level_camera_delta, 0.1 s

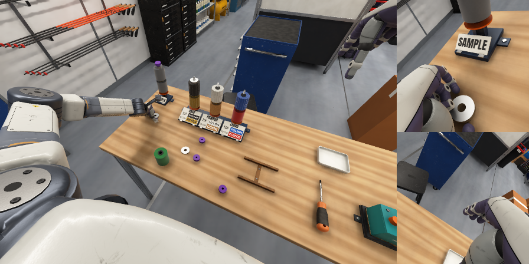R 361 188 373, 0 100 0, 43 0 90, 96, tips 15 -12 123, 21 106 124, 4 106 125, -13 107 122, -28 104 102. L -242 645 640, 29 95 12, 39 0 -92, 33, tips 16 -14 108, 16 -80 109, 6 -43 74, -10 -40 66, -22 -39 59. Base. Head 25 51. Camera 644, 0 78 63, 100 0 0

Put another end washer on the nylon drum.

R500501501500500500500 L500502501500500500493t501495498i501505498m500500500r500500500l500500499 B500500500
